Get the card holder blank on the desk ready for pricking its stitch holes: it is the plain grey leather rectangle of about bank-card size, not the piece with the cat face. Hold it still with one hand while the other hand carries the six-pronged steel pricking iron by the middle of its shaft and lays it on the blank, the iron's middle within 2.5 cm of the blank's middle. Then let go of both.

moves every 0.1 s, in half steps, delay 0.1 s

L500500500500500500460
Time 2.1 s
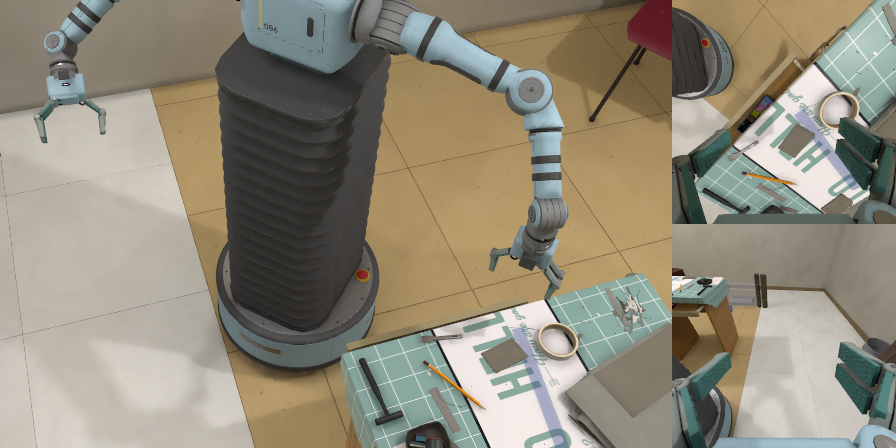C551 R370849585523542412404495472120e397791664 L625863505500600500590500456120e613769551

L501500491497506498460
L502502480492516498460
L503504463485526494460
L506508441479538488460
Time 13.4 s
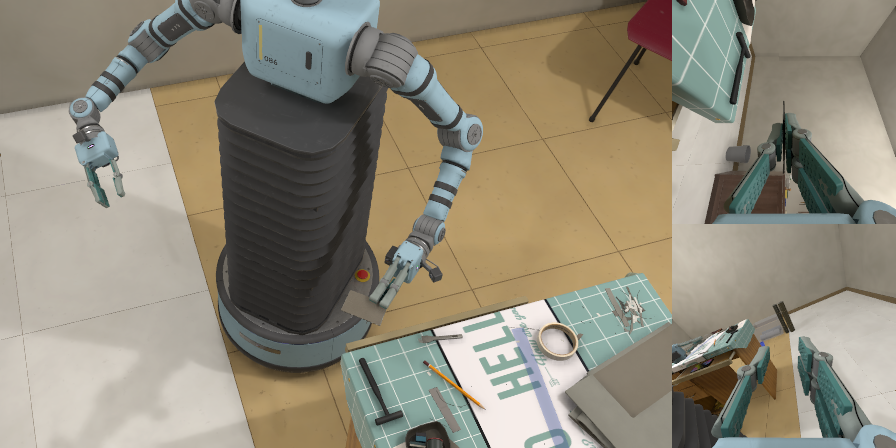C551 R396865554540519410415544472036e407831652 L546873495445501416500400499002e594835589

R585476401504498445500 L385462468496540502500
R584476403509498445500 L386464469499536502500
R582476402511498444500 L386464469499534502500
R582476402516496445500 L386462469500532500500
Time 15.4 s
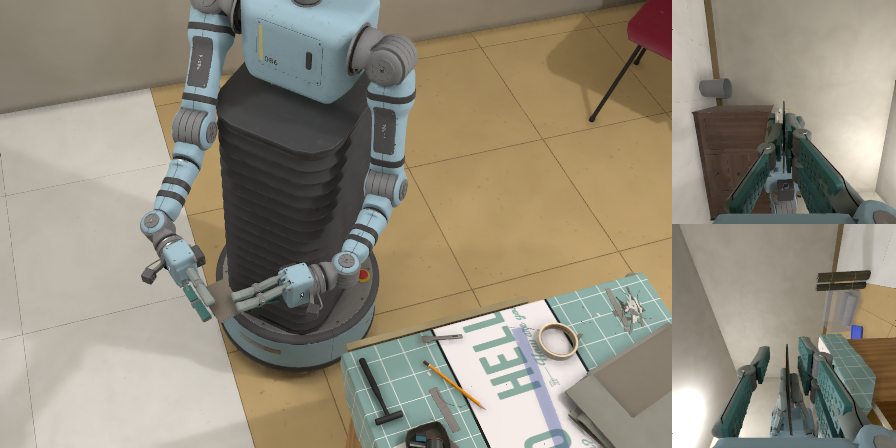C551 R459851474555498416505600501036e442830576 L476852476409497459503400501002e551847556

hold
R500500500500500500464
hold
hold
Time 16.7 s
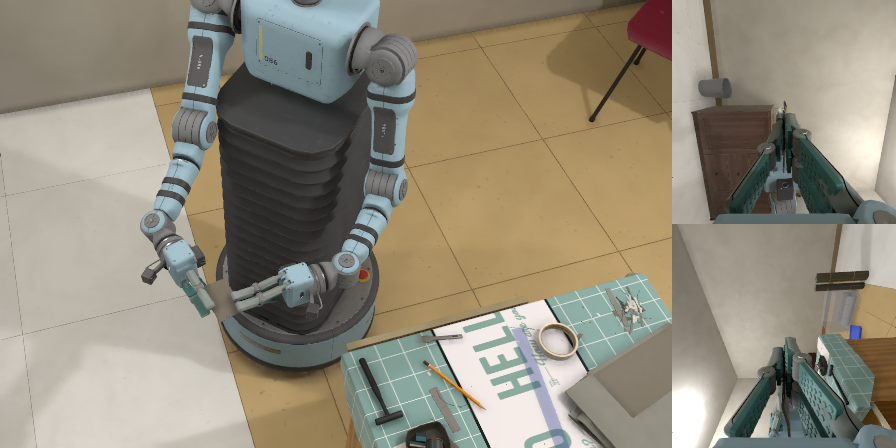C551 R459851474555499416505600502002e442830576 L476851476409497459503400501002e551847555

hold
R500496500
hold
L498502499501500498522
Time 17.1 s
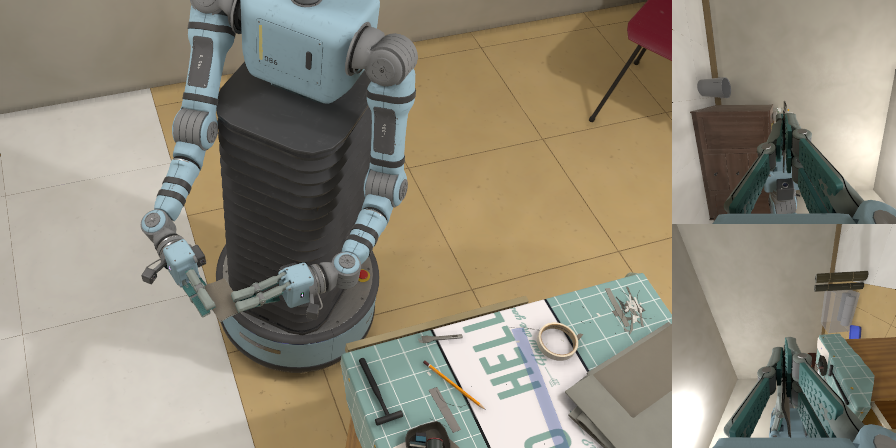C551 R459851474554499416505600502002e443830577 L476851476409496459503400501002e551847555

hold
hold
hold
L503498502
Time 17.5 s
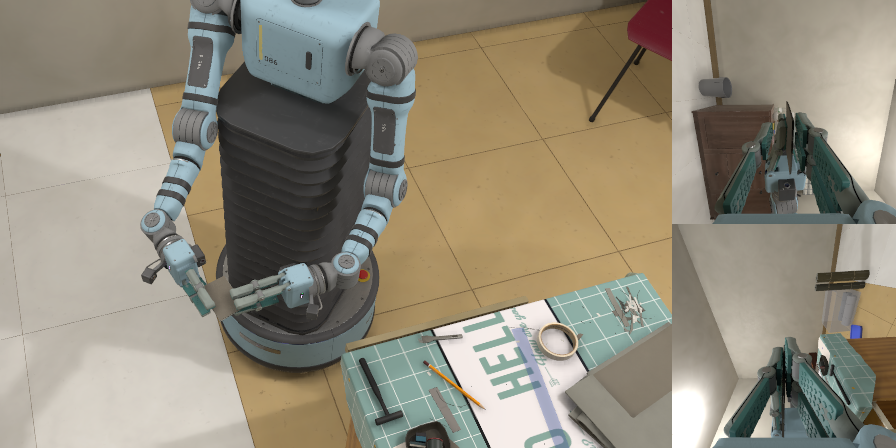C551 R459850474555498416506600502002e443830577 L476852476409497459503400501028e551847555

L520500509
L537502517
L550502522501498503500
L556504523501494505500
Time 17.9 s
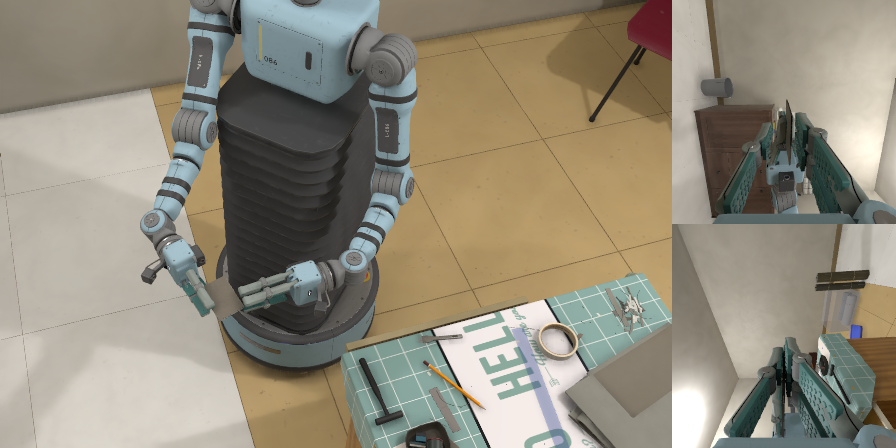C551 R458850474555498416506600502002e443830577 L481852479409498459503400500028e555847557

L553510519507484511500
L552518514512472519500
L566526513520458521500
L584534514527446518500
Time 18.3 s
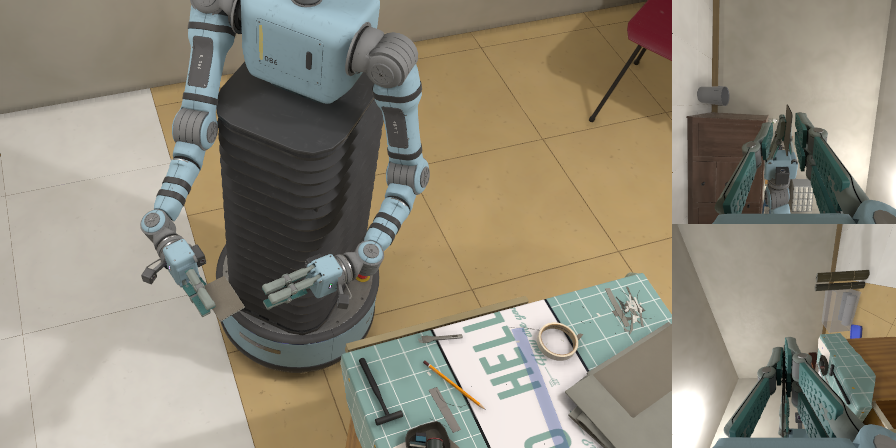C551 R459850474555498416506600502002e442830576 L493855482417493445512401494028e564848566

L600538519526442503500
L614544519526442487500
L617544517527440481500
L615538513527440481500
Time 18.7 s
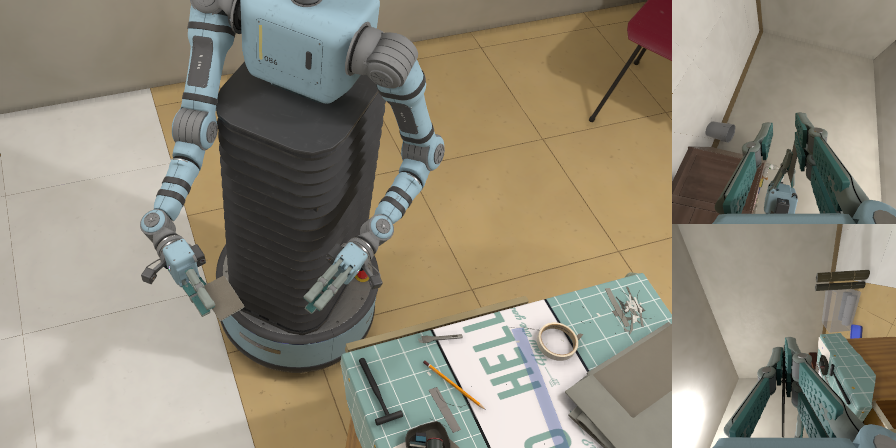C551 R459850474555498416506600501002e442830576 L516863486446508416515403481028e574847584

L618538512533444480500
L619538511539454476500
L612538509543474465500
L606536508548492454500
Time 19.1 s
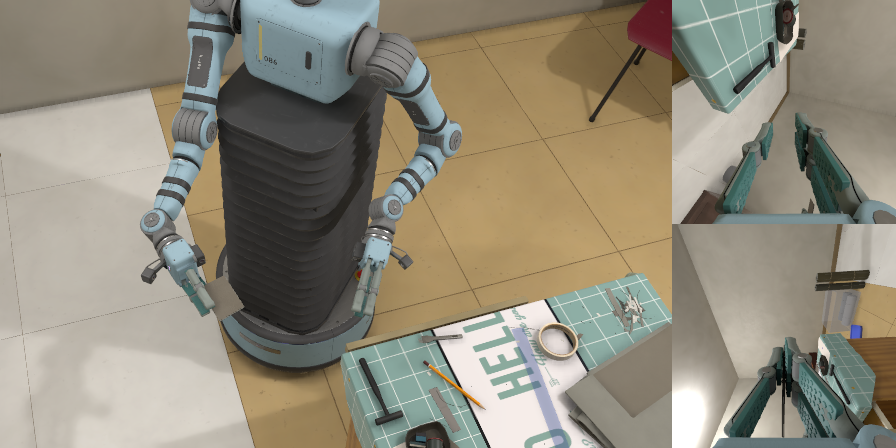C551 R458850474555498416506600502002e443830577 L541871489480537409509409461028e584842591

L598534506550500450500
L592532505552502449500
L591530502558496455500
L591528502560488463500
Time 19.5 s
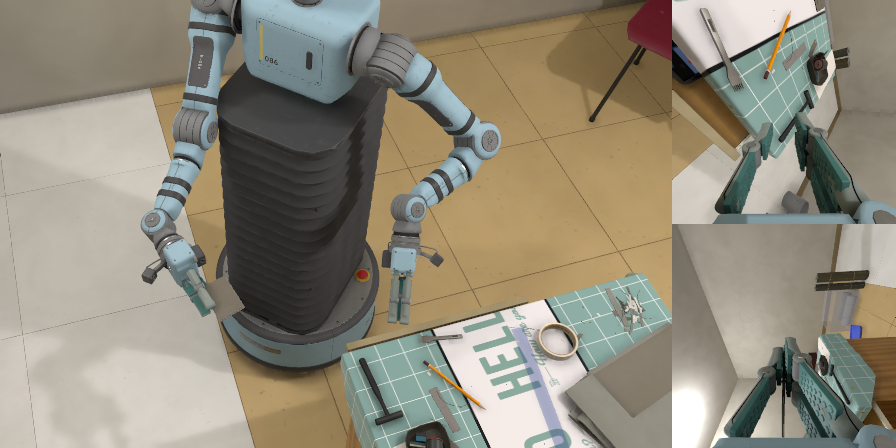C551 R459850474555498416505600502002e443830577 L562878490499571430479431430028e602828576

L587526502563480474500
L581524500564472486500
L572520500560466500500
L556516500551462508500
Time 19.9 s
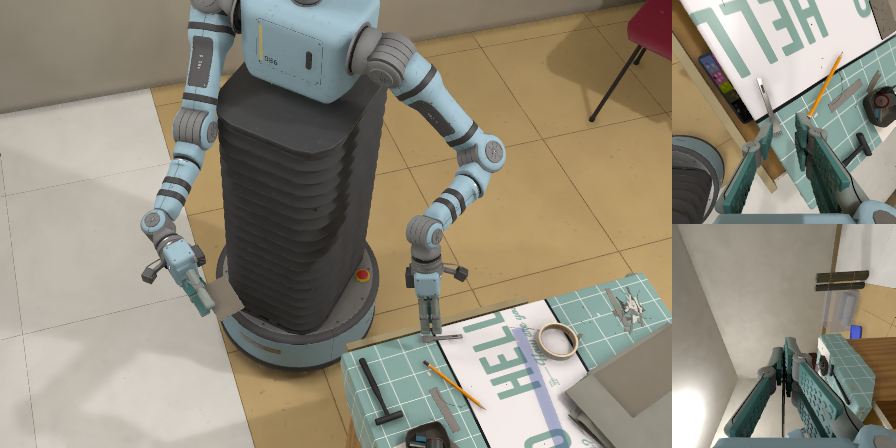C551 R459850474554498416505600502002e443830577 L580884490519593470485472405028e601823560

L539512500538466510500
R499500502 L525512501526472511500
L513520501515480506500
L507528500508490502500
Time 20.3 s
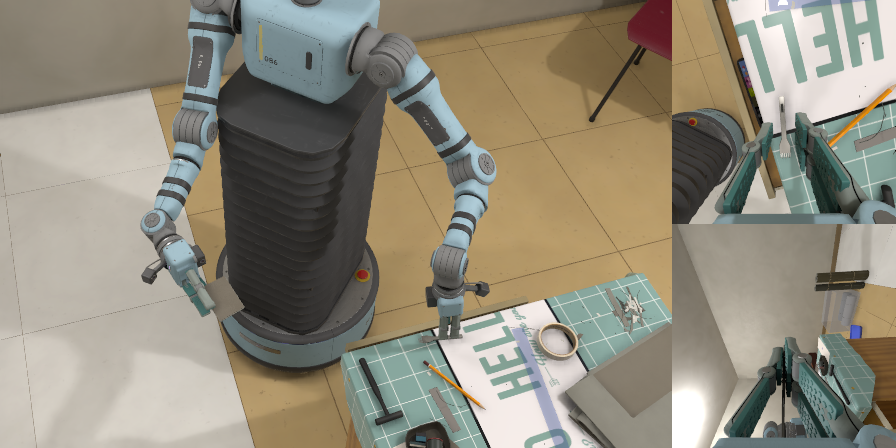C551 R459850474555498416505600502002e443830577 L588888489514599499509498400028e595824549

L503522499
L500508500500498500500
hold
hold
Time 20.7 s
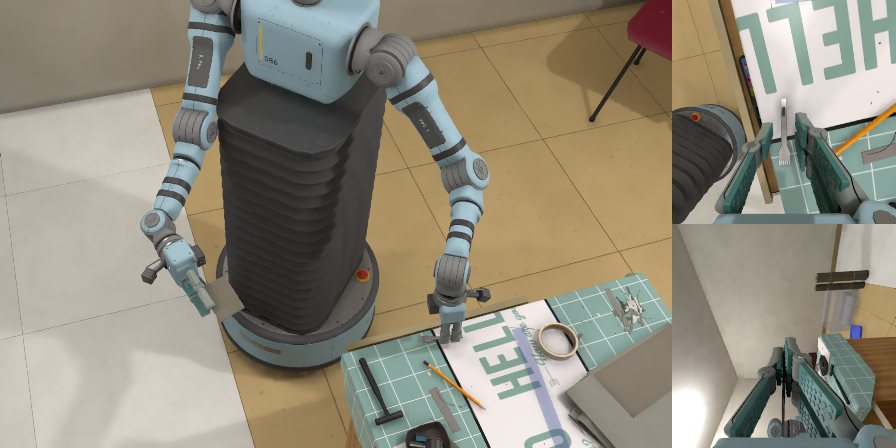C551 R459850474555498416506600502002e443830577 L589891489513599502512500401028e591826547

hold
L500510500500498500500
L502520501498496499500
L502520501
L500518500
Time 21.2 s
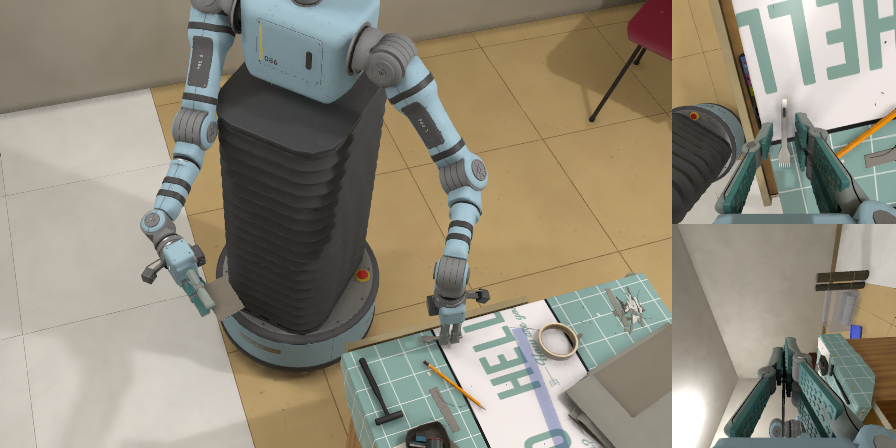C551 R459850474555498416505600502002e443830577 L589894490513599502514500401028e591827547

L499516502
L499514502
L500512500
hold
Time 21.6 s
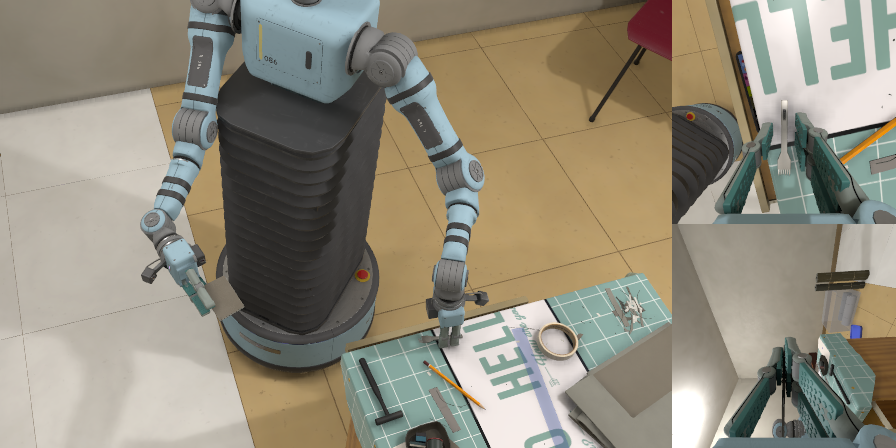C551 R458850475555498416506600501002e443830577 L589896490514599501514499401028e589828547

hold
hold
L499508502
L499504502
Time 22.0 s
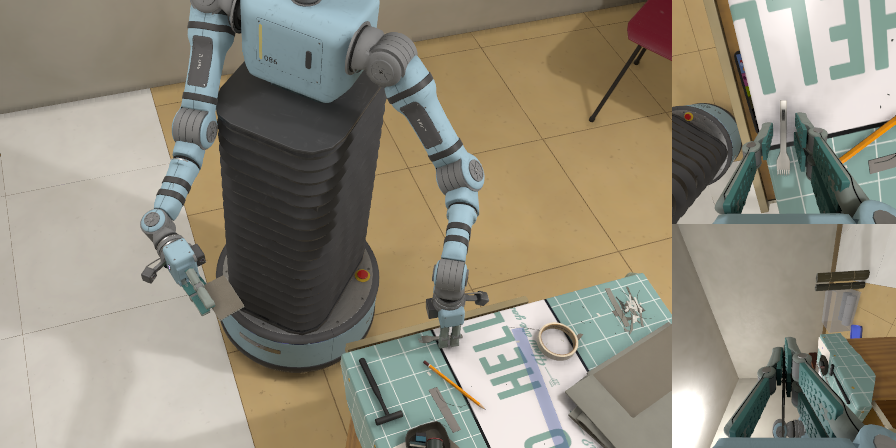C551 R458850475555498416506600501002e443830577 L589896489514599500514498401028e590828547

hold
hold
L499504502
hold
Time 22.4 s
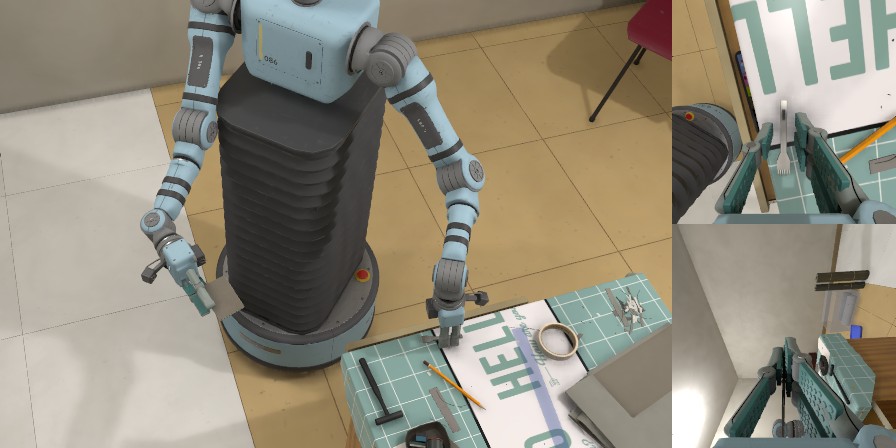C551 R458850474555498416506600502002e443830577 L589896489514599501514499401028e589828547

L500504500503500499472
L500504500
hold
hold
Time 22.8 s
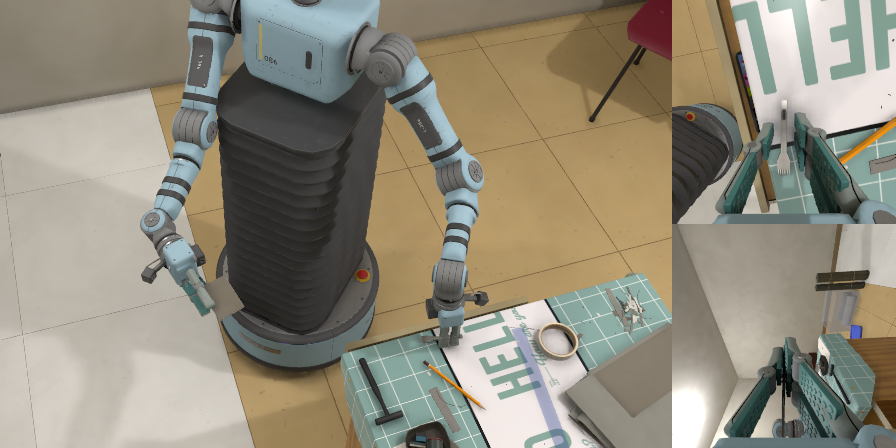C551 R458850474555498416506600502002e443830577 L589896489514599501514499401021e589828547

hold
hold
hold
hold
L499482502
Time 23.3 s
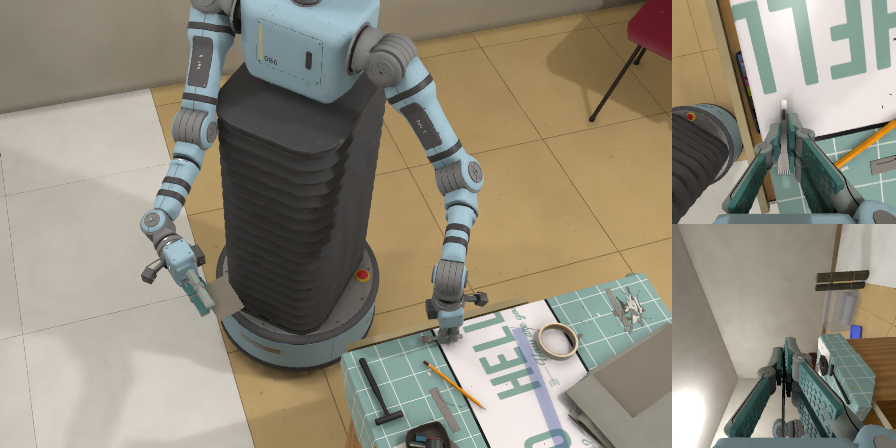C551 R458850474555498416506600502002e443830577 L589896489514599502514500401007e589828547

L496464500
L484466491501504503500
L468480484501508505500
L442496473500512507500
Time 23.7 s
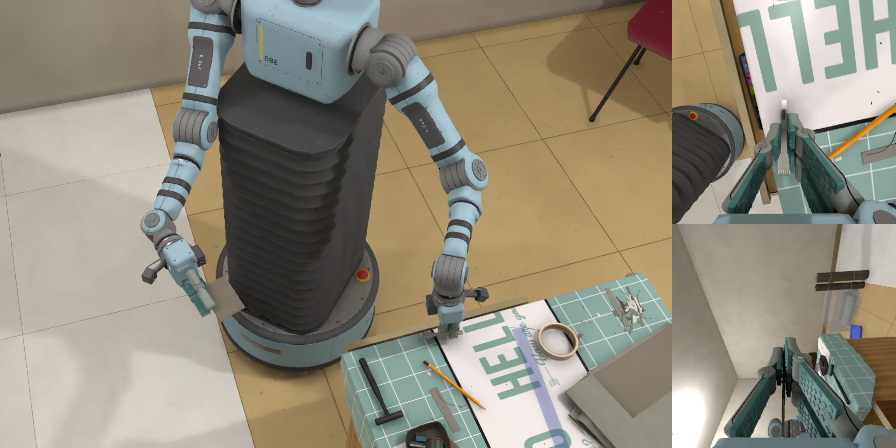C551 R459850474555498416505600502002e443830577 L587891489513599502513500401008e590827547

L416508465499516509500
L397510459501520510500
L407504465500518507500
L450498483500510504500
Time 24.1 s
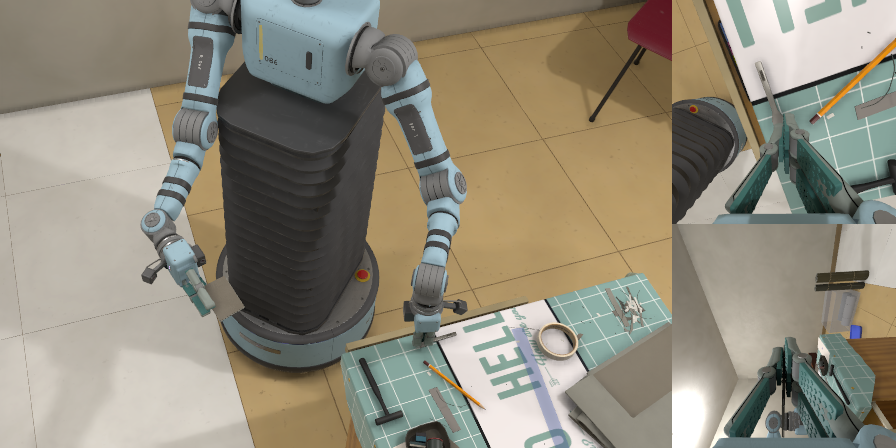C551 R459850474554498416505600502002e443830577 L571892482507600502502502400000e577831540

hold
hold
L520500509500490500528
L538500518499478497500
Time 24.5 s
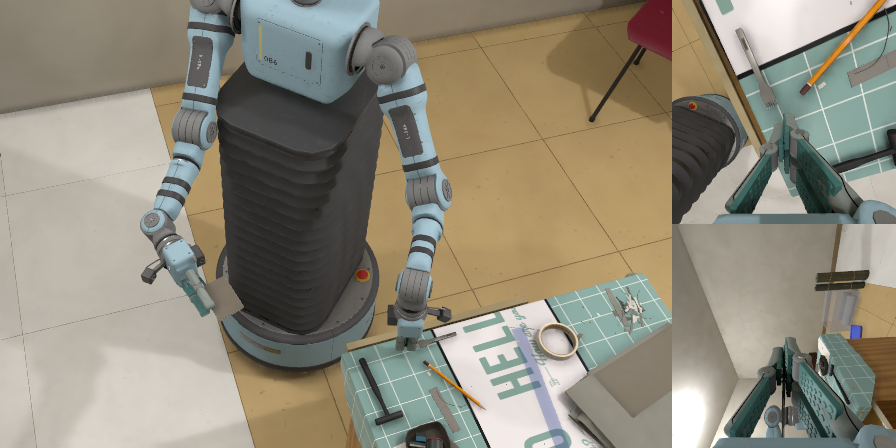C551 R459850474555498416506600502002e443830577 L564892480506600502497502400000e572832538

L558500524498468496500
L570502531499462497500
L570504531499464497500
L557504526499470497500
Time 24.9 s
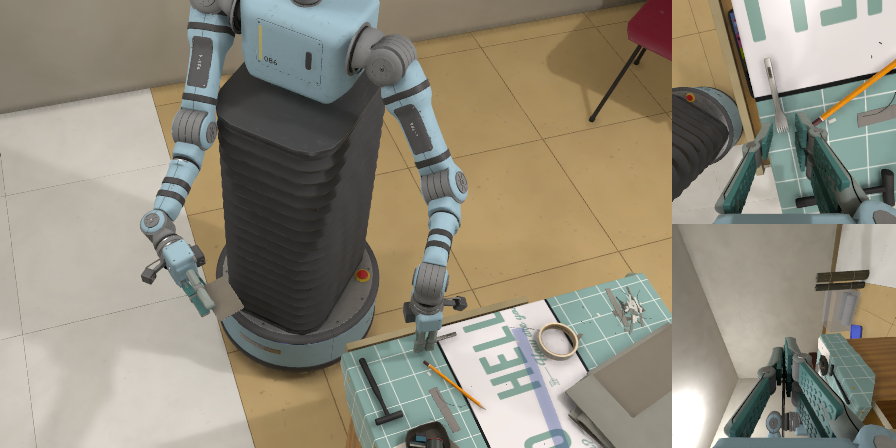C551 R458850474555498416506600502002e442830577 L576892484507600502519501402028e582830542

L535510516499482497500
L514516508501492498500
L504520505
L500518500
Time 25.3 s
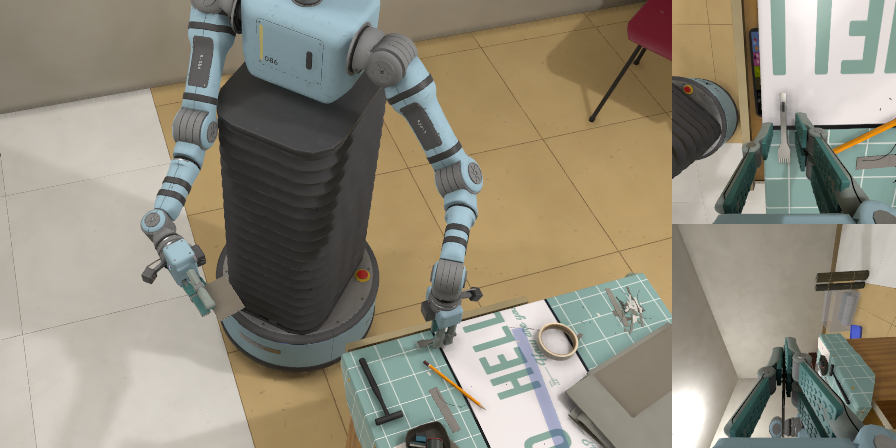C551 R459850474555498416505600502002e443830577 L584894488508600503534500406028e588828545

L500510500
L499504502
hold
hold
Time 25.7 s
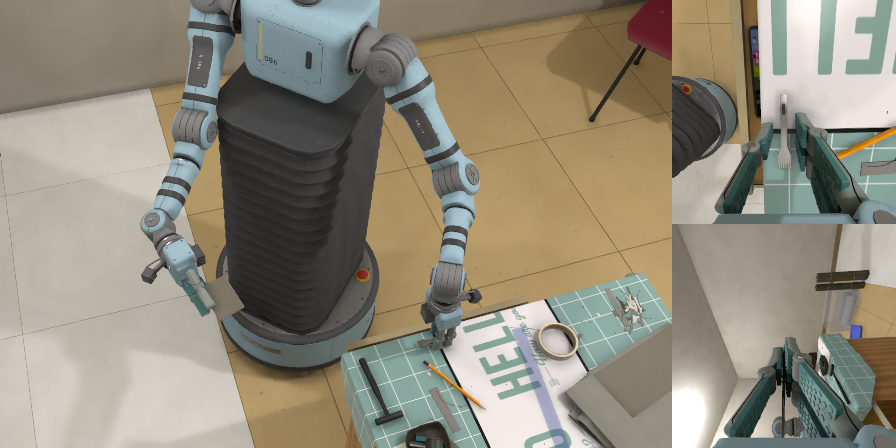C551 R459850474555498416506600501002e443830577 L584896488508600503534500406028e587829545

L500504500500500500472
hold
hold
hold
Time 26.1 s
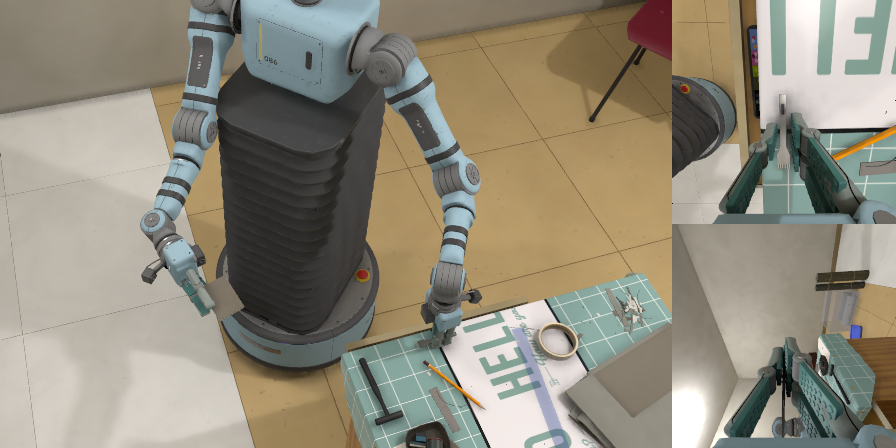C551 R459850474555498416506600502002e443830577 L584897488508600502534499406009e587829546

hold
hold
L499502502502500501500
hold
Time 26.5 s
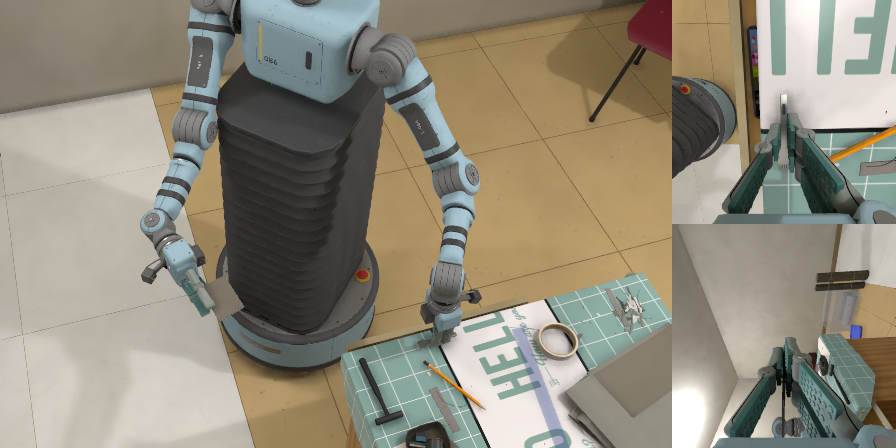C551 R458850474555498416506600502002e443830577 L584896488509600502534499406008e587829546

hold
L499488502
L499474502
L499462502
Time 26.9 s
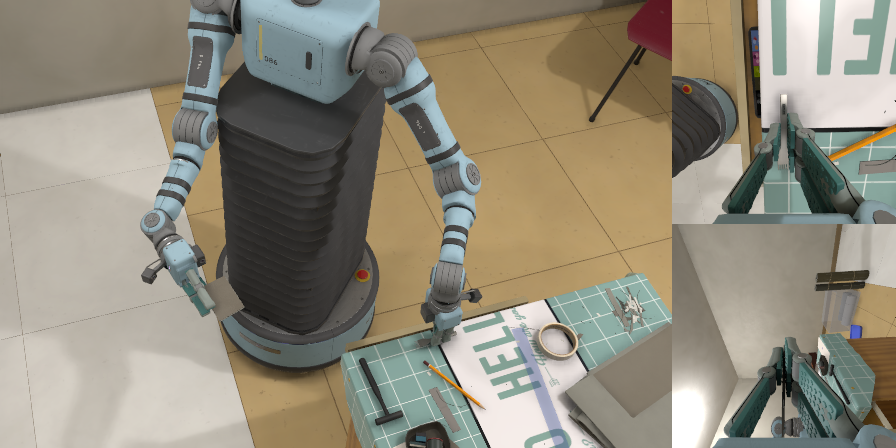C551 R459850474555498416506600502002e443830577 L584895488508600503534500406008e587828546

L500460500
L500474500
hold
hold
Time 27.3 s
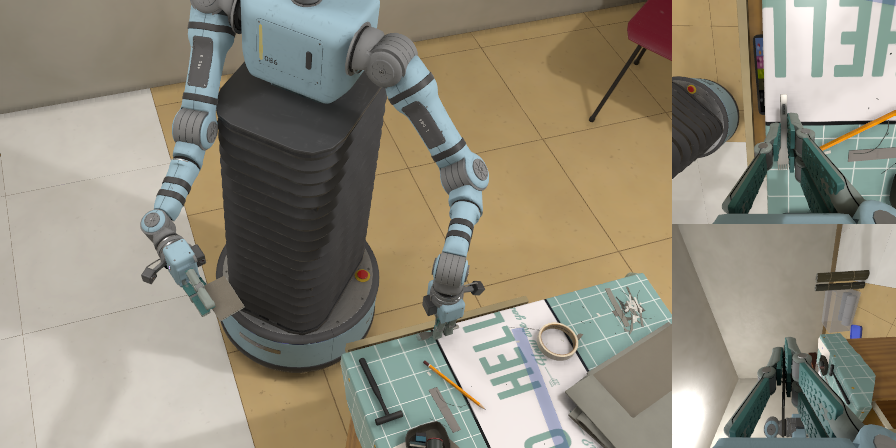C551 R459850474555498416505600502002e443830577 L584888488508600503534500406008e591825546

hold
hold
L482496492497510501500
L460494481495520501500
L435492472492528502500
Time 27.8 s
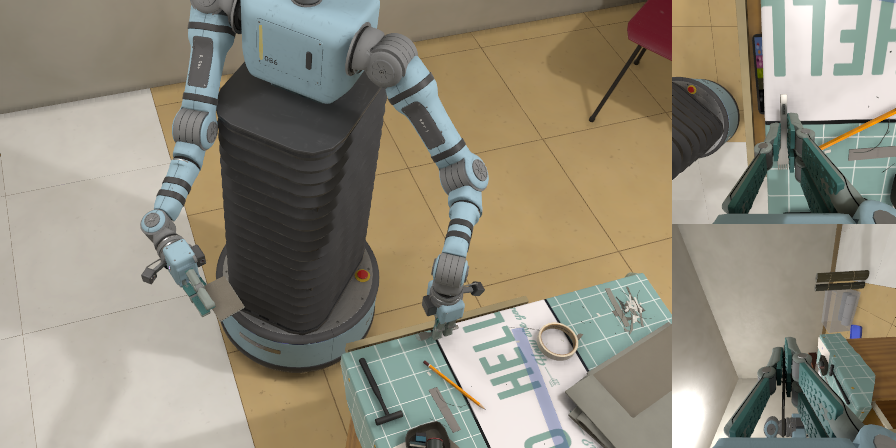C551 R459850474555498416505600502002e443830577 L583888488508600502531500405008e590826545

L415488467489536503500
L403482465488538505500
L397478466487538506500
L393474469484536507500
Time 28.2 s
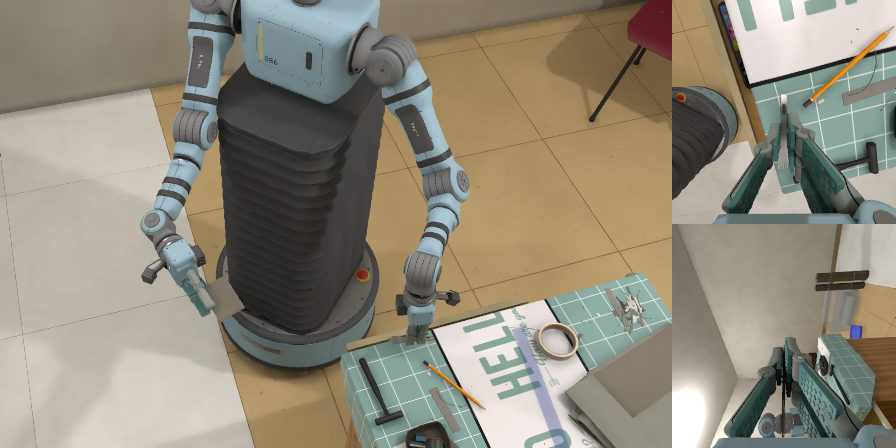C551 R459850474554498416505600502002e443830577 L566886481506600494507493400008e580831542

L394470471487534506500
L399466472501526510500
L405466473516514512500
L417470475531502511500
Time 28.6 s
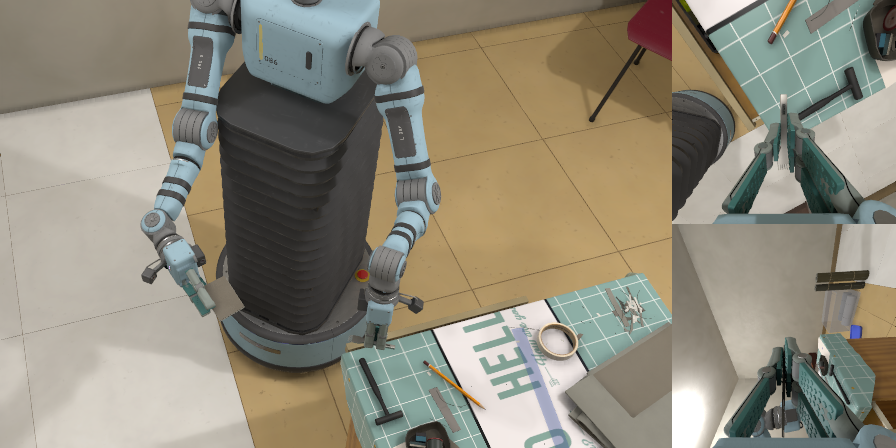C551 R459850474554498416505600502002e443830577 L544879474498599487484487402008e564835537

L434474478542492508500
L430466481540498507500
L415454483522514506500
L408448488503528502500
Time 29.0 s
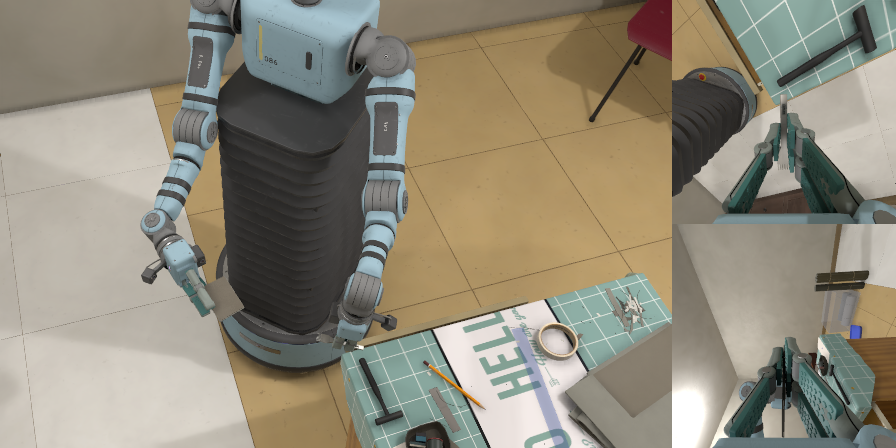C551 R459851474554498416505600502002e443830577 L527873469491598516484514402008e544818520

L403444492492538502500
L405444496487542502500
L406442499486542501500
L408440503486542501500
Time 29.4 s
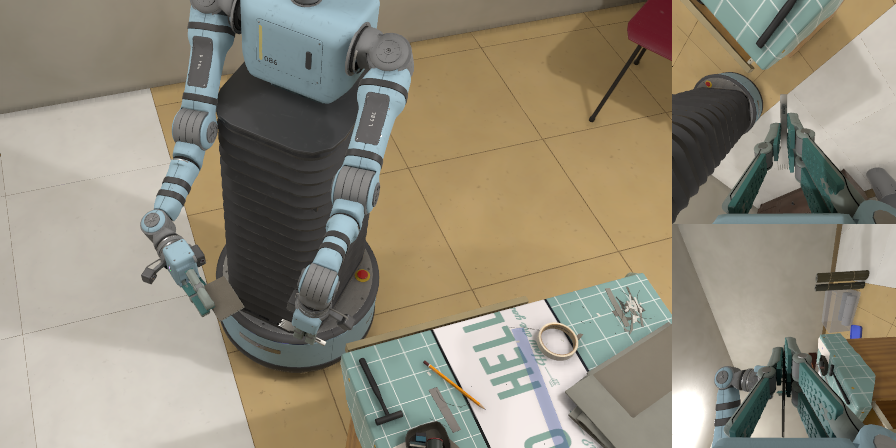C551 R458850474555498416506600502002e443830577 L506861467494599515458511410008e528806516

L410438508486542501500
L414434513485542498500
L415430515486542496500
L422430519486540496500
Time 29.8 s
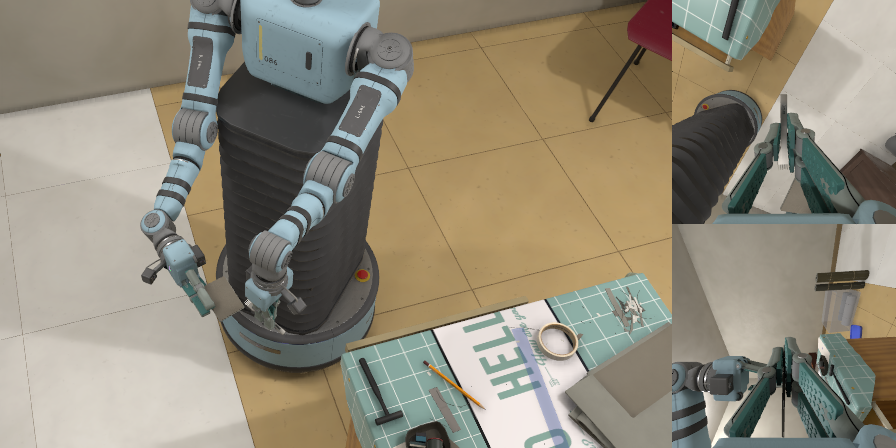C551 R459850474555498416506600502002e443830577 L487848469499600504432502427008e515800519

L428434521486534496500
L441450522489528496500
L458464517493524496500
L475492511497516498500
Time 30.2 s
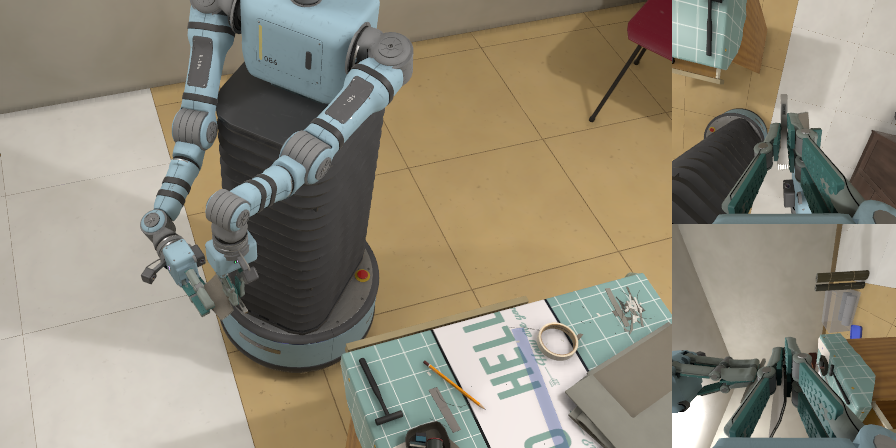C551 R458850474555498416506600502002e443830577 L472834473503600494415499448008e504792524

L488520505498508499500
L496538500
L500544500
L502534501
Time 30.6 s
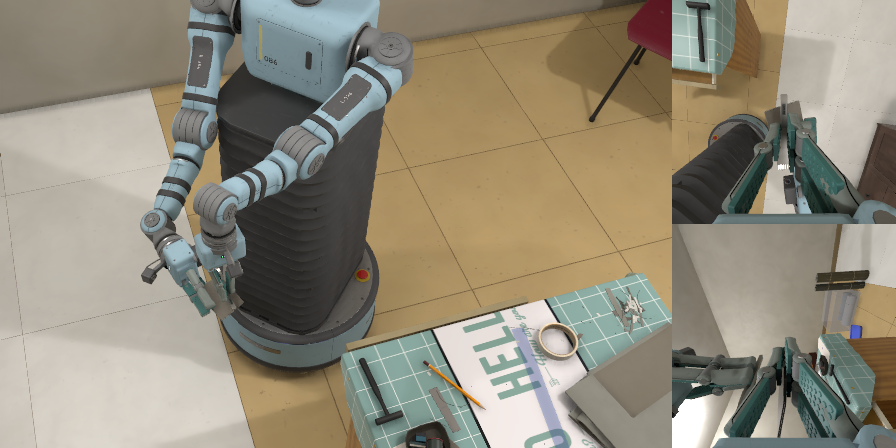C551 R459850474555498416506600502002e443830577 L468837475504600492411500455008e502792526

hold
L500502500
hold
hold
